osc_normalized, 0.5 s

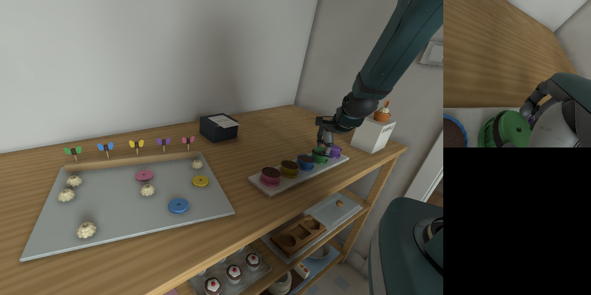R 230 -503 866, 0 0 -100, 29 -96 0, 26, tips 16 19 107, 16 76 108, 6 44 65. Base. Camera 268 265 1213, 36 -81 -47, -90 -44 7

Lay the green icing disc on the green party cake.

[0.003, 0.002, -0.021, 0.000, 0.000, 0.000, 0.51, -0.001, -0.015, 0.004, 0.002, 0.013, 0.009, 0.000, 0.000, 0.000, 0.000, 0.000, 0.000]
